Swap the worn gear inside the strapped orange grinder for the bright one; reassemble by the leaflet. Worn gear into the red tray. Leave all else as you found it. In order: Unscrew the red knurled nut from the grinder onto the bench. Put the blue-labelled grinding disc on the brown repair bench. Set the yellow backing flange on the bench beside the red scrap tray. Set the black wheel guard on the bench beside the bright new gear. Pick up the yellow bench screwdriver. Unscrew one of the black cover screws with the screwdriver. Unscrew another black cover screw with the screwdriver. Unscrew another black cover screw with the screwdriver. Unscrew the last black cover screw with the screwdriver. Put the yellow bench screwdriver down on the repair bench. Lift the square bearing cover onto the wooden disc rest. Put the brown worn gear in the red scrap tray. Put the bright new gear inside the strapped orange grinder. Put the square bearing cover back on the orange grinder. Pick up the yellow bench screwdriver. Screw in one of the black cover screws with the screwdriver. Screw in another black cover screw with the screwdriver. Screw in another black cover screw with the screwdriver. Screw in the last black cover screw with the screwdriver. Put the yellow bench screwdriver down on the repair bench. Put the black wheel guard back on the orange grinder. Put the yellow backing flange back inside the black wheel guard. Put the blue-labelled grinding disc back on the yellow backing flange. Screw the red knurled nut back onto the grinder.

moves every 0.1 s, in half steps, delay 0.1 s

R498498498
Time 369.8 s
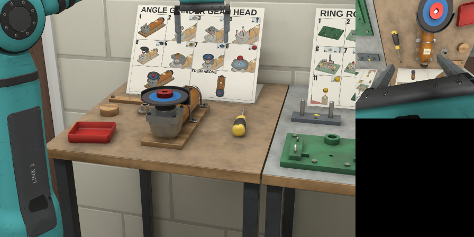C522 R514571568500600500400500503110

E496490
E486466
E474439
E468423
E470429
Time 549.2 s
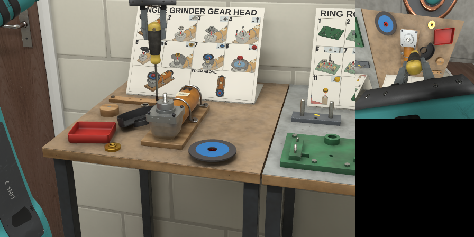C522 R484565552500600500401500517031

R499498496500638500500
R499498498500638500500
R498496497500636500500
R497496497501636499500
R498498496501636498500
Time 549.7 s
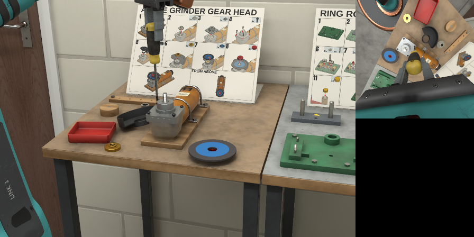C522 R484565552500600500465500594031

R497498497500638500500
R498498498500638500500
R498496498498638500500
R498496499498636501500
R497498499500630500500
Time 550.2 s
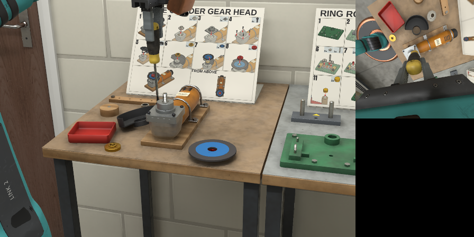C522 R484565552500600500564500577031

R499506498500590500500
R498512499500540500500
R499512497500468500500
R499506497500414500500
R501502498500378500500
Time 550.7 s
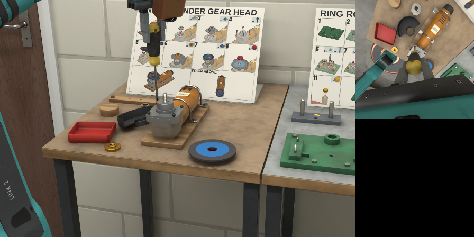C522 R484566552500600500576500565031

R501502498500366500500
R502502499500362500500
R501502497501362502500
R499502498500360500500
R500502498502360500500
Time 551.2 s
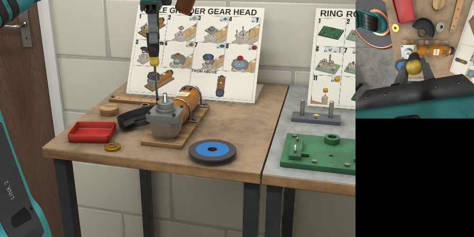C522 R484566552500600500484500599031

R500502498502360500500
R501502498502362501500
R500502500502362501500
R500502500500362500500
R500502500501360502500
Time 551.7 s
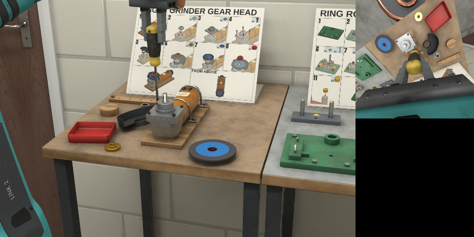C522 R484566552500600500407500536031

R499502498501360502500
R498502498500360502500
R498502500500362500500
R498502499499362502500
R498502499499362502500
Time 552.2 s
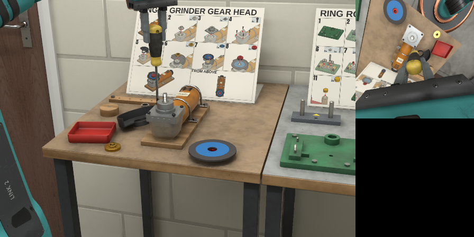C522 R484566552500600500422500437031

R498502499500360503500
R499502498501360502500
R499502498501360502500
R498502499500370500500
R498502498500408500500
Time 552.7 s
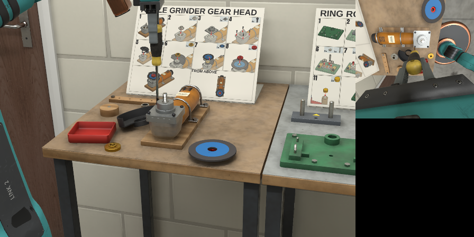C522 R484566552500600500515500401031

R498502498500452500500
hold
hold
hold
R499494497500514500500
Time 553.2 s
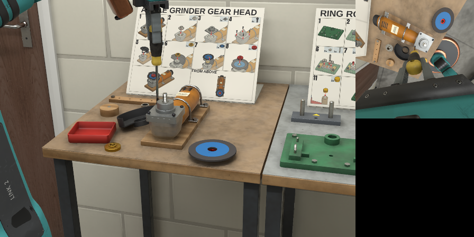C522 R484566552500600500535500406031

R499488497500534500500
R499486497500568500500
R501490498500598500500
R500494498500616500500
R500498498502622500500
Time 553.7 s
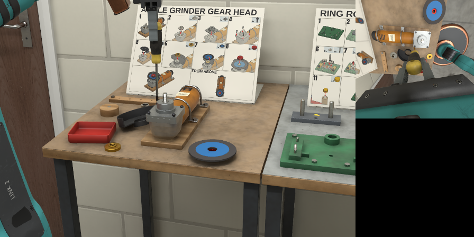C522 R484565552500600499482499402031

R500498498502624500500
R499498498502624499500
R501496497500624500500
R500498497500624500500
R500498497500624500500
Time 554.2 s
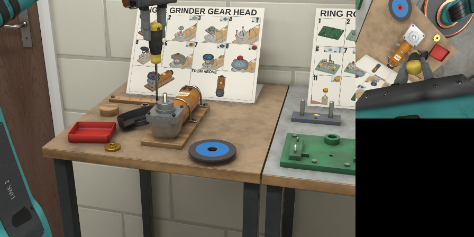C522 R484565552500600500410500457031

R499498497501624498500
R499496496501624498500
R500496496502624500500
R500498496502624500500
R499498498500624500500
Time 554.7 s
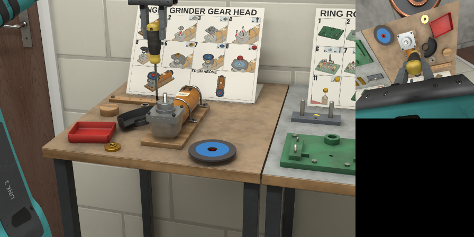C522 R484565552500600500412499548031

R498498496500624500500
R497498497500616500500
R498506496500582500500
R499512497498534499500
R498512499498466499500
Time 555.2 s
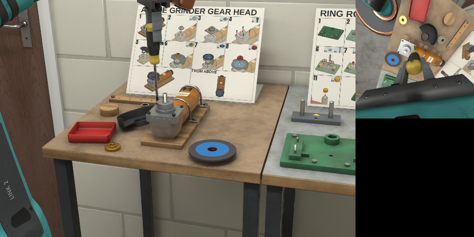C522 R484566552500600500466500594031

R500504500500412500500
R500502500500378500500
R500502500502366501500
R500502500501362501500
R499502498501360502500
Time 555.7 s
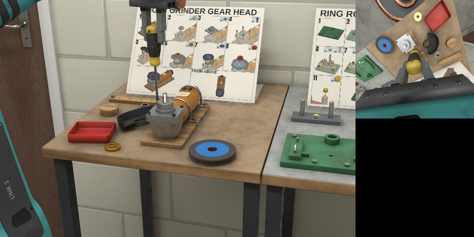C522 R484566552500600499408500539031

R499502498501360502500
R500502498500362502500
R498502500500362502500
R498502500500362500500
R498502499500360500500
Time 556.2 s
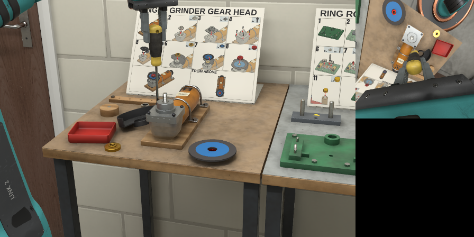C522 R484566552501600499420500440031

R498502499502360501500
R499502498500360503500
R499502498498362501500
R498502499500362500500
R498502498500368500500
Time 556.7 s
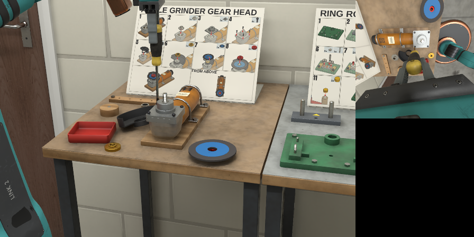C522 R484566552501600500512500401031

R498502498500406502500
R499502497
hold
R499502497500496500500
hold
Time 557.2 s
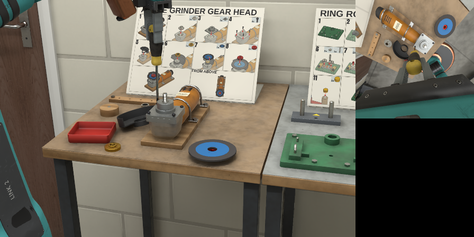C522 R484566552501600500551500414031

R499500497500502500500
R499494497500514500500
R499488497500534500500
R499486497500570500500
R498490499500606500500
R500494500502628501500
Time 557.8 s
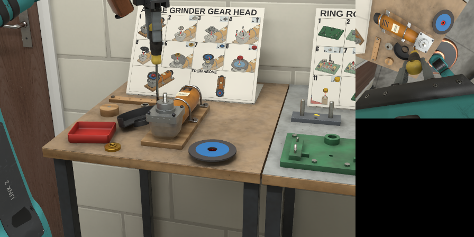C522 R484565552500600499525499403031

R500498498502634500500
R500498498502636500500
R499498496500636500500
R501498497500638500500
R500498497500638500500
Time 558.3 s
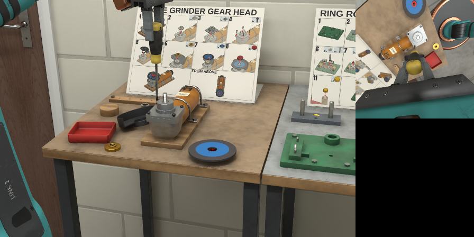C522 R484565552500600499431499428031

R500498497501638498500
R499496497501636498500
R499496496501636498500
R500496496500636500500
R499498496500638500500
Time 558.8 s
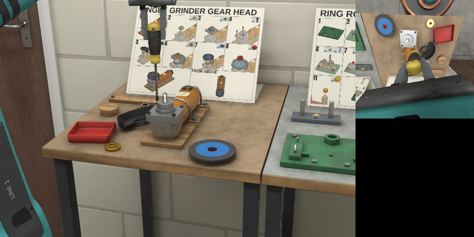C522 R484565552500600500403500524031

R499498496500638500500
R498498497500638500500
R497498497501636499500
R498498499501636498500
R499496497498636499500
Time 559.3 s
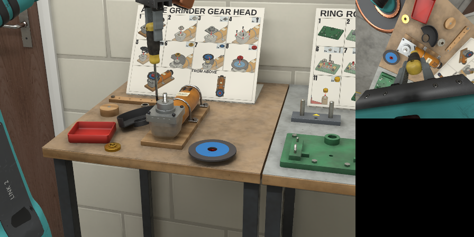C522 R484565552500600500472499596031

R498496498498638500500
R498498498500638500500
R498498499500638500500
R497498499500630500500
R499506498500590500500
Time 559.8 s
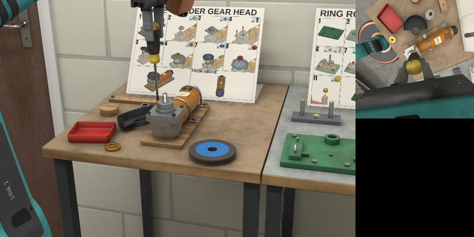C522 R484565552500600500569500572031

R498512499500538500500
R499512497500468500500
R499504497500414500500
R499502497500378500500
R500502497500366500500
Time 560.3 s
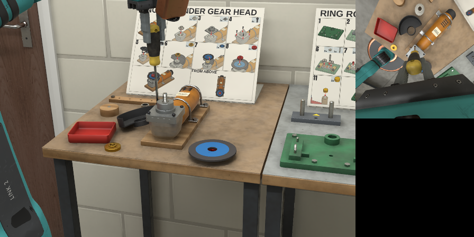C522 R484566552500600500567500574031

R500502497500362500500
R501502497501362502500
R502502498500360500500
R500502498500360500500
R500502498500360500500
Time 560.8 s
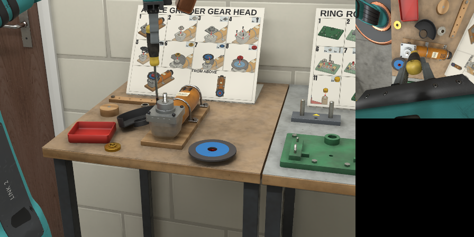C522 R484566552500600500470500595031

R500502500500362500500
R500502500502362501500
R500502500501362501500
R499502498501360502500
R499502498501360502500
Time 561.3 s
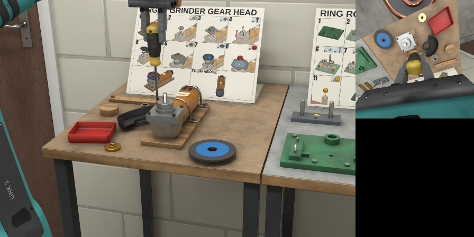C522 R484566552500600500403500522031

R498502498500360502500
R498502500500362502500
R498502499500362500500
R498502499499360502500
R498502499500360503500
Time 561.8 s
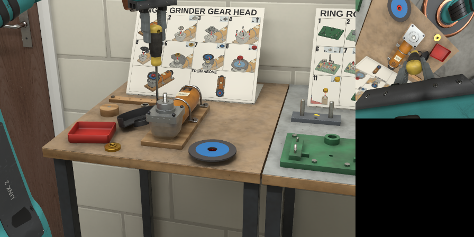C522 R484566552500600500432500427031

R499502498501360502500
R499502498501362502500
R498502498500368500500
R498502498500408500500
R498502498500452500500
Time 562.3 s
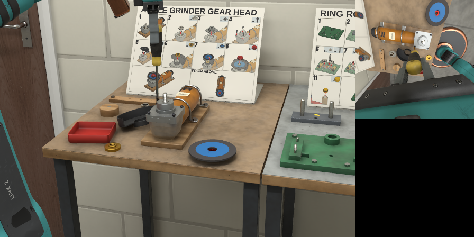C522 R484566552500600500526500404031

hold
hold
hold
R499494497500514500500
R499488497500534500500
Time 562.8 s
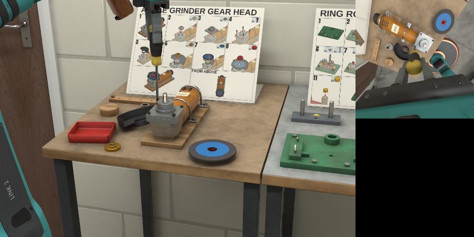C522 R484566552500600500538500407031

R499486497500568500500
R501490498500596500500
R500494498500616500500
R500498498502622500500
R500498498502624500500
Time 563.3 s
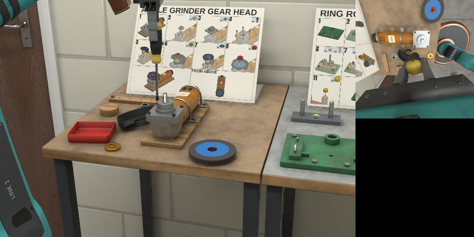C522 R484565552500600499477499403031

R499498498502624499500
R501496497500624500500
R500496497500624500500
R500498497500624500500
R499498497501624498500
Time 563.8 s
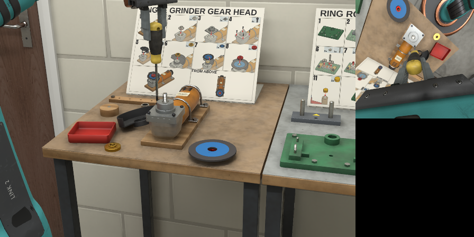C522 R484564552500600500408500462031

R499498498501624498500
R498498496500624500500
R500498496502624500500
R499498496500624500500
R498496496500624500500
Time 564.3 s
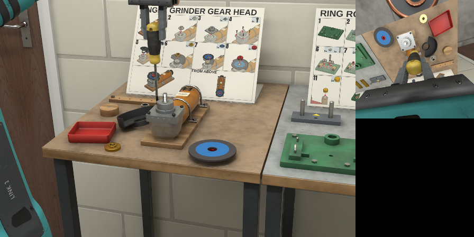C522 R484565552500600500415500553031

R499498498500616500500
R499506499500582500500
R499512497498534499500
R499510497498468499500
R498506499500412500500
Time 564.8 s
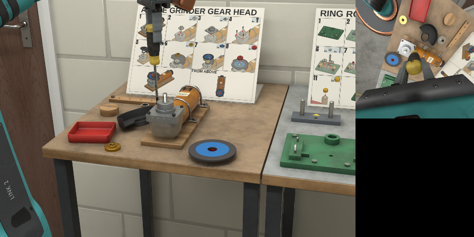C522 R484566552500600500461500592031

R500502500502378501500
R500502500502364501500
R500502500501362501500
R499502498500362500500
R499502498501362502500
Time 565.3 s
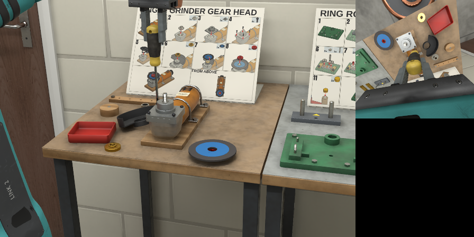C522 R484566552500600499403500525031

R500502498500360502500
R498502500500360502500
R498502499500360500500
R498502499500362500500
R498502499502362501500
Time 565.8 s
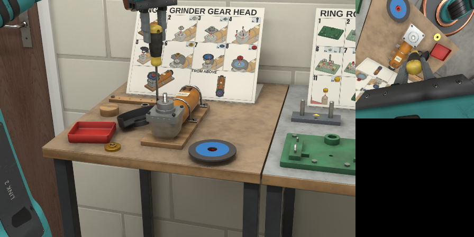C522 R484566552501600499430500429031

R499502498500362503500
R499502498498360501500
R498502499500360500500
R498502498500368500500
R498502498500408500500
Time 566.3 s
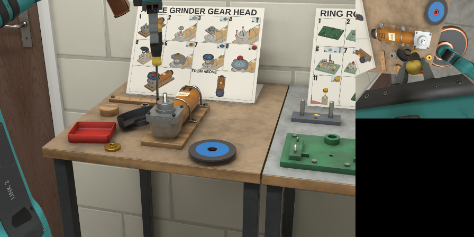C522 R484566552501600500526500403031

R499502497499452502500
hold
hold
R499502497500498500500
hold
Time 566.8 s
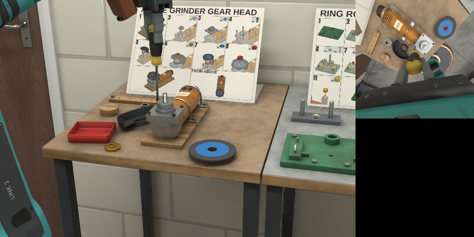C522 R484566552501600500554500416031

R499500497
R499492497
R499484497500508500500
R499484497500546500500
R502488497500590500500
R506496497500622500500
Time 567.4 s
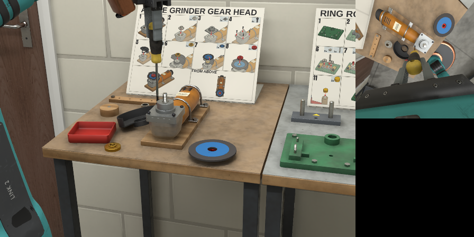C522 R484564552500600499532499405031

R508498496502632501500
R511498495502636500500
R514498493502636500500
R516498491500636500500
R516498492500636500500
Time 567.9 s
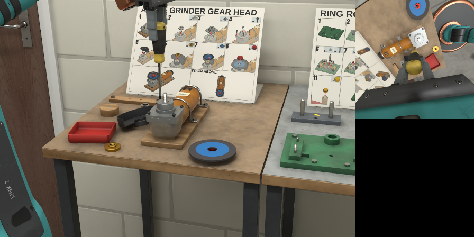C522 R487564551500600500436500423031

R518496493500636500500
R519496492501636498500
R521498490501636498500
R520498489501636498500
R521498489500636500500
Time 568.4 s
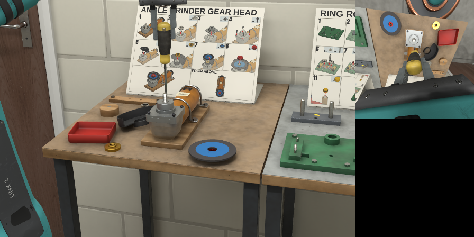C522 R491564550500600500401500516031

R521496491500636500500
R520496490500636500500
R518496491500636500500
R517498492499636499500
R517498492498636499500
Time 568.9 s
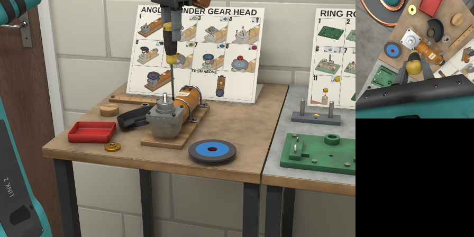C522 R496564548500600501464499593031

R516498493498636499500
R513496494500636500500
R510498496500636500500
R509498496500636500500
R507498496500636500500
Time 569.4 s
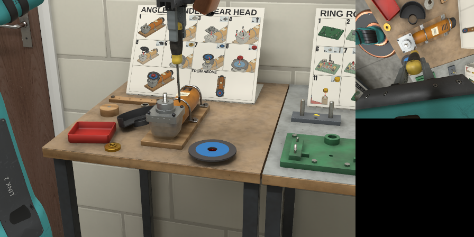C522 R499564547500600500562500579031

R503498498500636500500
R501498498500636500500
R498498499499636502500
R498496499499638502500
R498498498500630500500
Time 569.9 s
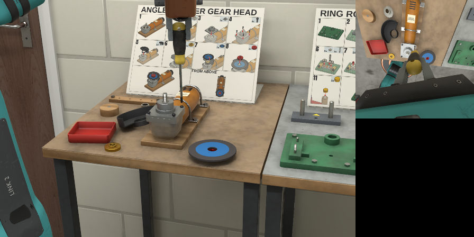C522 R499564547500600500599500487031

R500510498500590500500
R499520498500538500500
R499520498500468500500
R498510497500414500500
R498504496500378500500
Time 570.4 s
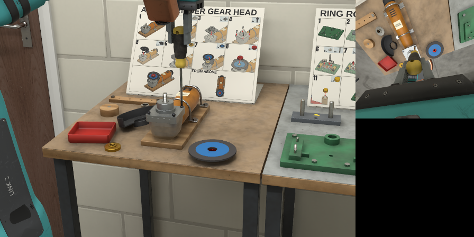C522 R499567547500600500596500470031

R499502498500366500500
R500502498500362500500
R498502498500362500500
R499502497500362500500
R499502497500360500500
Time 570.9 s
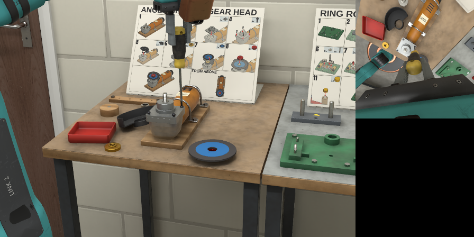C522 R499567547500600500575500566031

R500502497501360501500
R500502497501362502500
R499502498501362502500
R500502498502362500500
R500502498502360500500
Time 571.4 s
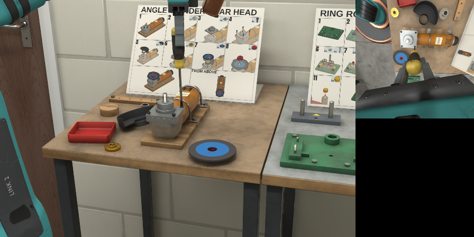C522 R500567547500600499480501598031

R498502498502360500500
R500502500502362501500
R500502500502362501500
R500502500501362501500
R499502498501362502500
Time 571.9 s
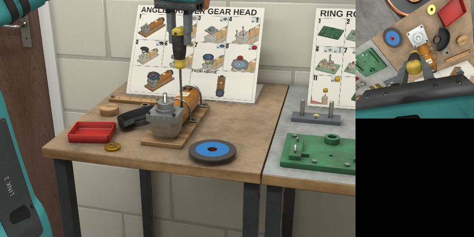C522 R500567547500600500405500532031

R497502499501362502500
R498502500500360502500
R498502500500360502500
R498502499499360502500
R498502499501362503500
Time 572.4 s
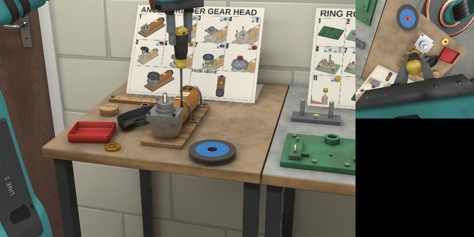C522 R500567547500600500425500434031

R498502499502362501500
R497502500501362502500
R497502499500362500500
R498502498500362500500
R498502498500368502500
